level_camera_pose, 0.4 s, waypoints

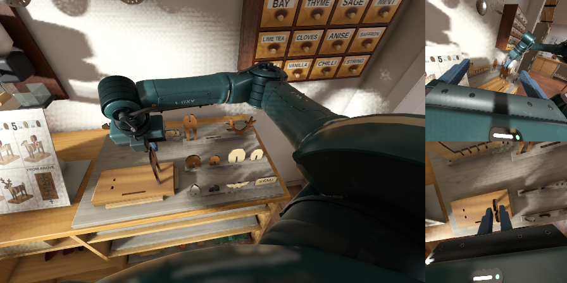R -173 356 351, -6 93 36, 98 0 17, 16. L -490 260 173, 69 -10 72, 72 -1 -69, 110. Base. Head -40 44. Camera 539, 0 69 72, 100 0 0
R457589338494593536598500517016 L378565293569490572572499431110 B500500500 E500500

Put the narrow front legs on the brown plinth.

R460584345481592535591503541020
